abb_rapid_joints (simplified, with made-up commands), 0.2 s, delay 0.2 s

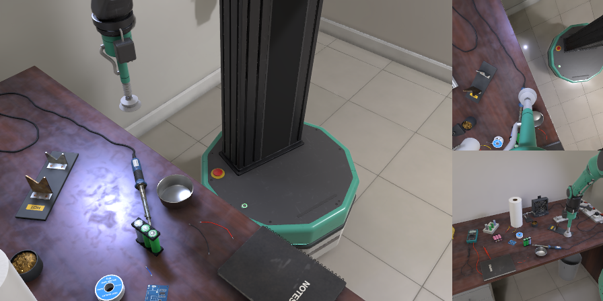R joints 86 45 17 78 0 40 -84, 92 -502 142, 0 -1 -100, 5 100 -1, 40. Torso joints 705. Camera 777 -700 706, -60 37 -71, 53 85 -1
MoveAbsJ [86.4,44.7,17.1,77.5,0.2,39.8,-83.8], v10, fine, tool0;
g_MoveTo 40.0;
Set_torso [704.9];

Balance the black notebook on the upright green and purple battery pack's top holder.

MoveAbsJ [75.5,43.9,18.9,79.2,0.4,35.4,-67.8], v300, fine, tool0;
